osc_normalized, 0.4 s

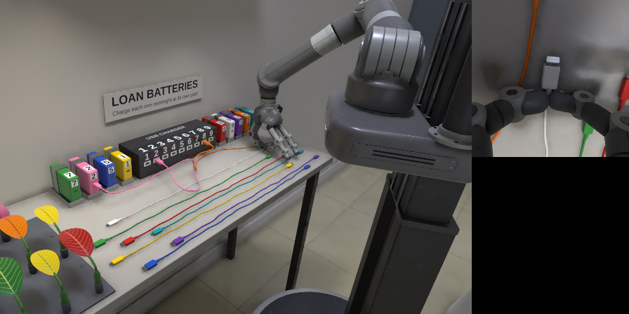R 341 -423 6, -6 4 -100, -88 47 7, 0, tips 0 -14 158, 30 125 157, 0 7 161, -30 125 157. Base. Camera 223 848 608, 16 -88 -46, -97 -22 8

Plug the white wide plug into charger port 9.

[-0.014, 0.008, 0.269, 0.000, 0.000, 0.000, 1.00, 0.000, 0.015, -0.012, 0.000, -0.031, 0.022, 0.000, -0.020, -0.013, 0.000, -0.041, 0.040, 0.000, 0.000, 0.000]
